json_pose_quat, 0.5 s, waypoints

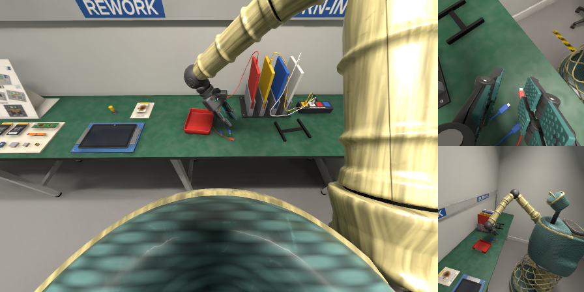R 619 -50 127, -20 -60 -77, -71 64 -31, 32. Base. Camera 123 -1 608, 58 0 -81, 0 -100 0
{"arm": {"position": [0.619, -0.050, 0.127], "rotation": [0.215, 0.339, -0.879, 0.258], "gripper": 0.032}, "base": [0.000, 0.000, 0.000]}

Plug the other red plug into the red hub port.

{"arm": {"position": [0.599, -0.064, 0.055], "rotation": [0.284, 0.519, -0.784, 0.190]}}
